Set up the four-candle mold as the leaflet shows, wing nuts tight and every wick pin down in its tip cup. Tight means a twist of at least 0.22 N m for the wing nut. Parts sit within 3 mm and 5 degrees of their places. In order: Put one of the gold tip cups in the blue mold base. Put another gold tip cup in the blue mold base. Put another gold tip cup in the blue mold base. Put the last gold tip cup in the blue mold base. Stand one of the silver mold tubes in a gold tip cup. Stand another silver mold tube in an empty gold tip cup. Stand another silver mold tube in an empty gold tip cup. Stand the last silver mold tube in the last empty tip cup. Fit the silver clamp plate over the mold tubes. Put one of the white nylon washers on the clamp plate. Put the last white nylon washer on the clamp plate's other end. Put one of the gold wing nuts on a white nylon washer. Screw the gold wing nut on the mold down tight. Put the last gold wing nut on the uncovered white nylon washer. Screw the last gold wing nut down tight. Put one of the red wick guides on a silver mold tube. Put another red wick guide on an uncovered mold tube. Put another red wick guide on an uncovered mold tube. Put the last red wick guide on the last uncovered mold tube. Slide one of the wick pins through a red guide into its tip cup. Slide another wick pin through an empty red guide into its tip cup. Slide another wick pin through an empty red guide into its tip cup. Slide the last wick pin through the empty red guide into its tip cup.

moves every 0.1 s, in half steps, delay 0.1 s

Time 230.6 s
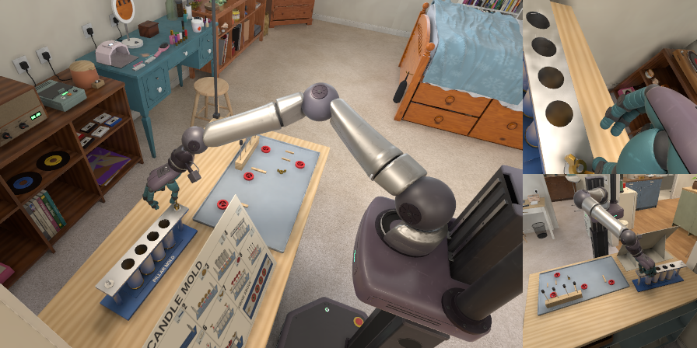C544 R440686403500600500407500464032t514526624i524573625m506573626r490540566l478539560e547604426

R530500495500504500500t499492501
R526500488t500492500
R521500480500504500500t501492500
R517500477t502494500e502488498
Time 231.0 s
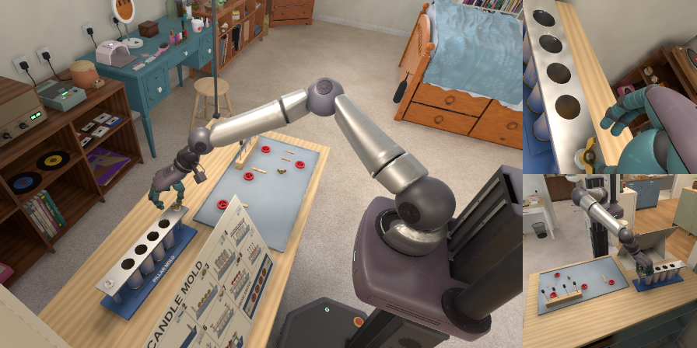C544 R444686403500600500406500466037t511520624i524573625m506573626r490540566l478539560e550600428

R510500474500504500500t503496500
R502500473t504498501
R494498473498504500500t505499501
R488498476t506501501
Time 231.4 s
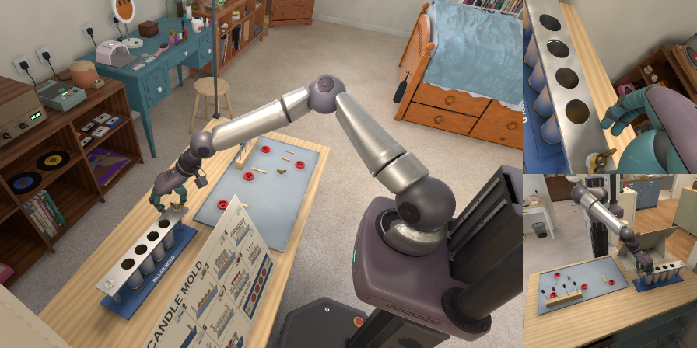C544 R445686400500600501405500468043t511515624i524573625m506573626r490540566l478539560e550598427

R484498478500504500500t507504500
R479500483t507506500
R476498490500504500500t506508499
R475498496t505510499
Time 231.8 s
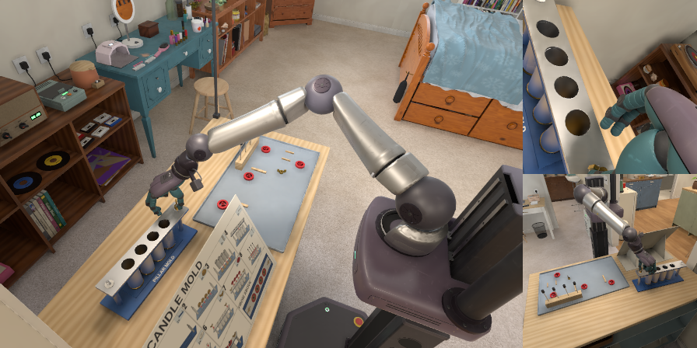C544 R442686397500600500405500470046t516512625i524573625m506573626r490540566l478539560e547597424

R476498504500504500500t502511499
R478498512t500511499
R483498519500504502500t498509499
R489498522t496507499
